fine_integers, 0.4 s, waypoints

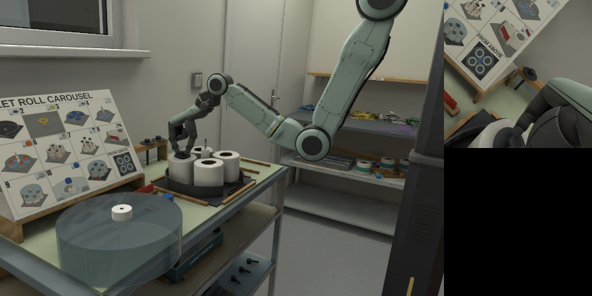R 615 133 1010, 0 0 -100, 97 24 0, 7, tips 20 37 148, 22 72 150, 8 54 76, -14 51 67. Base. Camera -119 988 1342, 53 -80 -27, -82 -57 5
61479,13293,101048,-19407,-24700,55,653,1976,3719,14839,2162,7158,15037,789,5407,7580,-1353,5105,6715,0,0,0

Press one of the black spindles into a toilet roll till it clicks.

61501,13282,101027,-19427,-24723,29,0,2145,5231,14378,2420,5595,14453,783,5372,7645,-1351,5109,6709,16,0,3
